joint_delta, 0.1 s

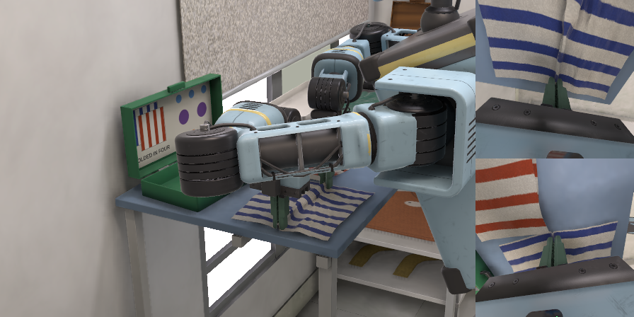R joints 113 20 -98 121 -96 84 10, 352 -34 14, 0 0 -100, -100 -2 0, 2. L joints 114 51 -100 136 81 -82 -3, 346 187 14, 1 -1 -100, -100 -2 -1, 2. Torso joints 422. Base. Camera -302 1310 668, 51 -78 -37, -84 -54 -4

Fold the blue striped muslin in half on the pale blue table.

R521500525508532518511501 L526503524507545478491503 B500500500
